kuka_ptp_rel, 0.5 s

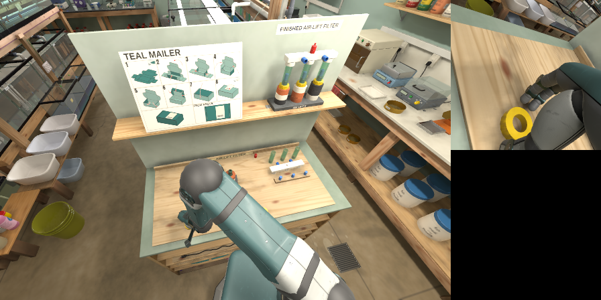R joints -64 61 117 -35 0, 254 435 910, 0 0 -100, 44 90 -1, 56, tips 16 12 124, 21 83 126, 4 82 126. Torso joints 860. Base. Head 14 49. Camera 15 192 1808, 63 15 -76, 23 -97 0

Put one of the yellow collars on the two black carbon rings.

PTP_REL {A1 0.02, A2 0.61, A3 -0.29, A4 -0.31, A5 -0.02}
GRIP(51.4)
SET_thumb({thumb_x 0.0, thumb_y -1.9, thumb_z 0.4})
SET_index({index_x 0.0, index_y -1.4, index_z 0.2})
SET_middle({middle_x 0.0, middle_y -2.4, middle_z 0.3})
